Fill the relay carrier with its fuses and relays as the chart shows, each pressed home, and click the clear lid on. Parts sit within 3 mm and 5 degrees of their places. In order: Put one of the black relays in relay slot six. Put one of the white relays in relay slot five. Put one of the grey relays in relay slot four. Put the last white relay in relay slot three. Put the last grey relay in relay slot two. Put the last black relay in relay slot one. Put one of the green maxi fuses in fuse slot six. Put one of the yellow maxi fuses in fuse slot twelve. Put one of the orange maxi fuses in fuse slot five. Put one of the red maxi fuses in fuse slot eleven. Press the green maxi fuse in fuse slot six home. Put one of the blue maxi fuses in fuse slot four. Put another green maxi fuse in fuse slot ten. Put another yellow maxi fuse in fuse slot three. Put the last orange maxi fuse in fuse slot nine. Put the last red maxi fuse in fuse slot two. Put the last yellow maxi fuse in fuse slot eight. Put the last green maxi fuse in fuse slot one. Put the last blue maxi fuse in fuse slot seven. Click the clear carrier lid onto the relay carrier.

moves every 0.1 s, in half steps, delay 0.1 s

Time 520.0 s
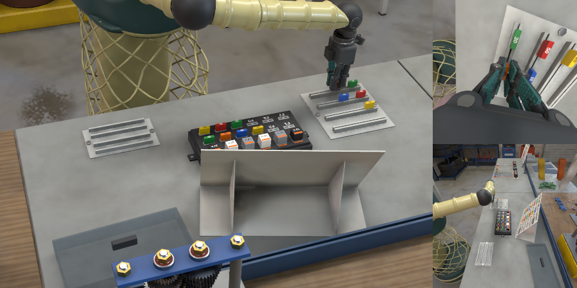C541 R600819691500600500530500405008e490732650

R460432472e454466474
R429442451
R406458435
R393470427
R389482426
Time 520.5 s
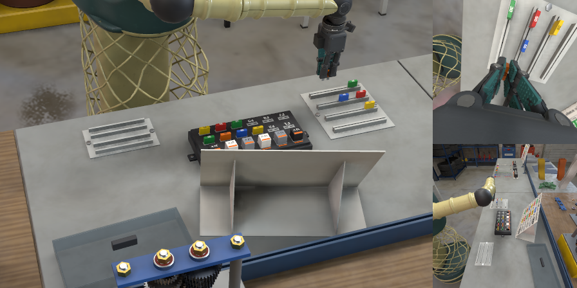C541 R584804679501600500530499405008e469723639

R389488423
R389494423e382498462
R388500424e382504468
R388506424e379506473
R389512426e382510479
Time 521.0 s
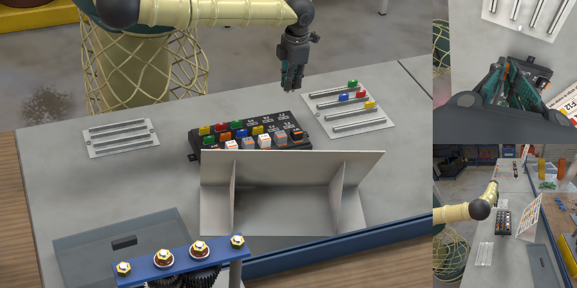C541 R554801658501600500530500405008e436722628

R402520433
R418526445
R447536464
R471542481
R489538491
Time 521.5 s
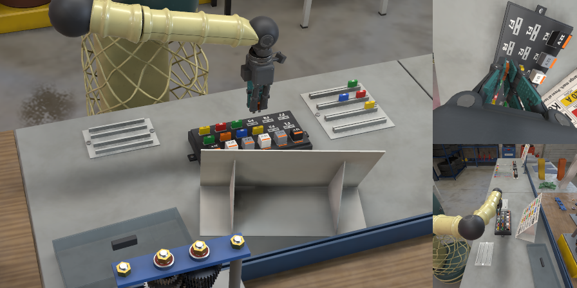C541 R534808643501600500530500405008e418726625

R499528499
R500514503
hold
hold
hold
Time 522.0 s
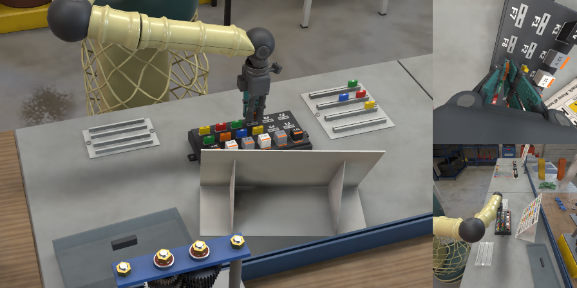C541 R533813643500600500530500405008e418728625

hold
R500502500
R500506500
R500510500
R500512500
R500516503
R500520503
